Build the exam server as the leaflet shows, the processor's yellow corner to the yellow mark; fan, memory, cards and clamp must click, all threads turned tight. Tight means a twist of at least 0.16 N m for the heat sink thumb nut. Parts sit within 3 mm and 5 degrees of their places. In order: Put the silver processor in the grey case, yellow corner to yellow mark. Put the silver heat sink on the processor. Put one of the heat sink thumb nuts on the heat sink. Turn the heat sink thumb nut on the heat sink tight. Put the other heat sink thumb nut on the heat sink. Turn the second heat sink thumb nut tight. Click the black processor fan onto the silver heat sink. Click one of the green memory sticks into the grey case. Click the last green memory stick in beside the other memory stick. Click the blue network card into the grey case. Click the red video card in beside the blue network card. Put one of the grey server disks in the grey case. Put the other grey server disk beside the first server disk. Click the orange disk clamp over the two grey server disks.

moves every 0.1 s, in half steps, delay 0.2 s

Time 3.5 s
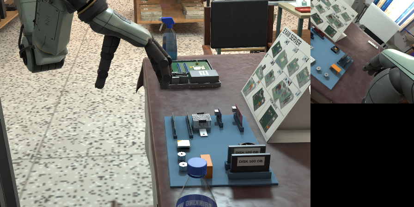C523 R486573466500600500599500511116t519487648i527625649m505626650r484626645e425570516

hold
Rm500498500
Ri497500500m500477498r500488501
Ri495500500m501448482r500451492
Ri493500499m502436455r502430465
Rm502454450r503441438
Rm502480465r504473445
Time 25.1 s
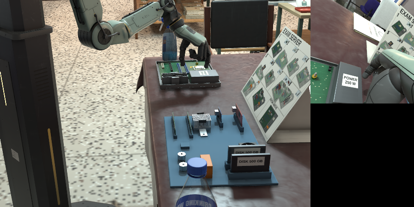C523 R537627653500600500590500457050t520508649i520601650m508552589r487548580e445582605

R498498400498534499500t500501500i500498500
R497500401497534501500t500504500i500494500m500500499r500500499
R498500402497534501500t500501500i500501500m500500501r500500501
R499502401497534501500i500502500r500500501
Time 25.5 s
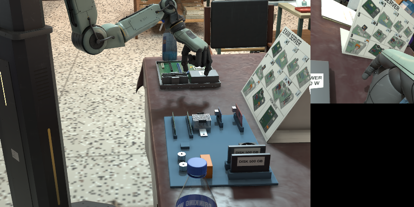C523 R537627633501600500579500438046t520510649i520598650m508552589r487548579e441584599

R499502401497534501500m500500501r500500501
R497502401496534499500
R497504401497534498500
R498506400498534499500
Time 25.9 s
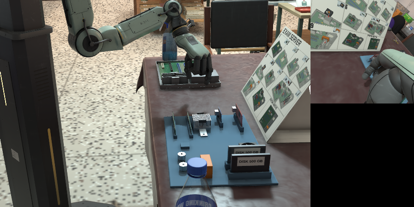C523 R536627612500600499560499420046t520511649i520600650m508552590r487548580e438584595

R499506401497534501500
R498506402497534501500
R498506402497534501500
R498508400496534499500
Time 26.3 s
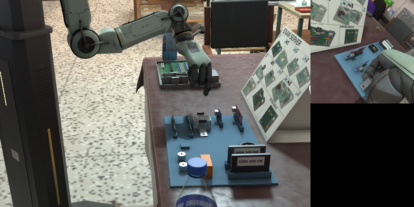C523 R536628590500600499538499407046t520511649i520600650m508552590r487548580e438584593

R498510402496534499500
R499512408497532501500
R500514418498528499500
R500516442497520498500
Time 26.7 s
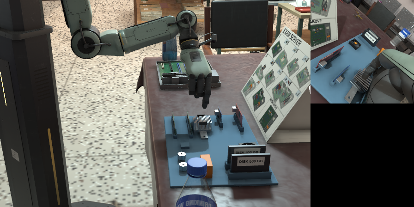C523 R535630568500600499513499401046t520511649i520600650m508552590r487548580e442584591

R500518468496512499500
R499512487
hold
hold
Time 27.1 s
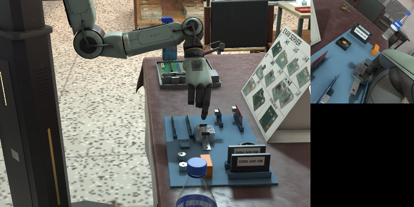C523 R535634560500600497503497400046t520511649i520600650m508552590r487548580e444584590

R500500500500500500500
R501498498t500501500i500499500
R501492496500492500500
R500486493500484500500
R499486487500476500500
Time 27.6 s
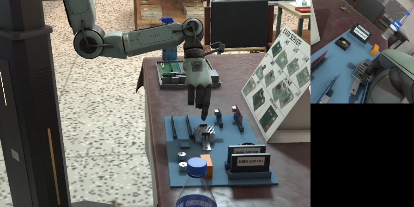C523 R535633559500600497505497400045t520512649i520600650m508552590r487548580e443584590

R498492484500470500500
R500496486500466500500
R501496484500466500500
R500498483499466497500
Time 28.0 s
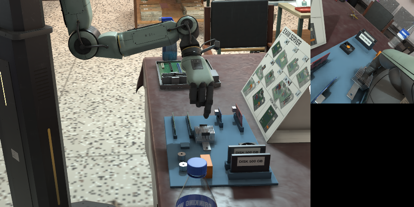C523 R535631556500600497524498403045t520512649i520599650m508552590r487548580e437584590

R498500484499466497500
R498500484500466500500
R500500483500466500500
R501500484501466498500
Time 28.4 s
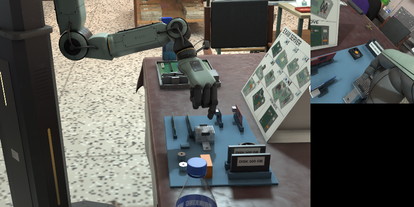C523 R535631553501600498549498413045t520512649i520599650m508552590r487548580e431585590

R500502483501466498500
R500502483498466499500
R500502483498466499500
R500502483500466500500
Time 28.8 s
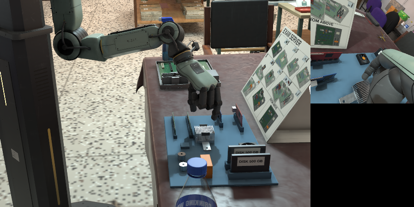C523 R535631549501600499570498429045t520512649i520599650m508552590r487548580e427585591

R500502483500466500500
R501502484501466498500
R500504486501466498500
R500504483500466500500
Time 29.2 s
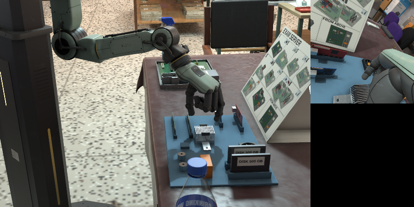C523 R535632545502600499588498453045t520512649i520599650m508552590r487548580e427585591

R500504483500466500500
R500504483500466500500
R500506483500466500500
R501506484500468500500
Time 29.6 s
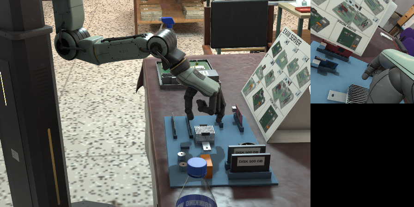C523 R535632542502600499597498475045t520512649i520599650m508552590r487548580e431585589

R500508486500472500500
R499510490500480500500
R499512494500488500500
R499508497500494500500
